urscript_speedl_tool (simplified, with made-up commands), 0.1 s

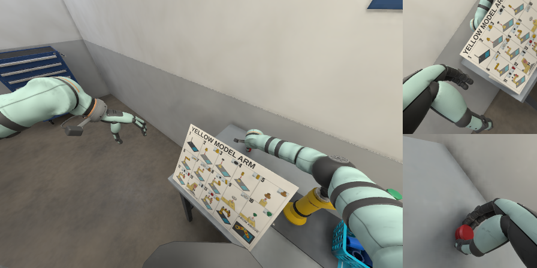R 279 618 510, 0 100 0, 52 0 85, 25, tips 13 21 104, 20 58 105, 5 59 105. L -236 325 322, 0 100 0, -83 0 -55, 64, tips 13 -1 104, 20 -78 106, 5 -78 106. Base. Head 2 40. Camera 632, 0 70 72, 100 0 0

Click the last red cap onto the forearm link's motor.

right: speedl(in_tool([-0.001, 0.002, -0.011, 0.00, 0.00, 0.00]), a=5)
right: rq_move(233)
right: set_thumb([0.005, 0.045, -0.025])
right: set_index([-0.005, -0.024, -0.005])
right: set_middle([-0.005, -0.025, -0.010])
left: speedl(in_tool([0.000, 0.000, 0.000, 0.00, 0.00, 0.00]), a=5)
left: rq_move(51)
left: set_thumb([0.000, 0.000, 0.000])
left: set_index([0.000, 0.000, 0.000])
left: set_middle([0.000, 0.000, 0.000])
set_base([0.000, 0.000, 0.00])
set_head([0.00, 0.00])
